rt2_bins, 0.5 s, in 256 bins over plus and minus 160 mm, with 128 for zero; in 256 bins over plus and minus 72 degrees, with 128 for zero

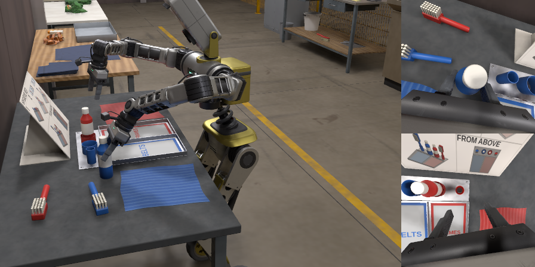R 482 -243 1044, 21 -16 -96, 11 -98 19, 72. L 554 172 943, 62 -6 -79, -10 -99 -1, 49. Base. Camera 862 1665 1680, -39 -83 -40, -90 43 0

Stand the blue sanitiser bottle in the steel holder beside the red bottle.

0 128 128 128 128 128 128 88 129 120 159 127 128 126 164 128 128 128
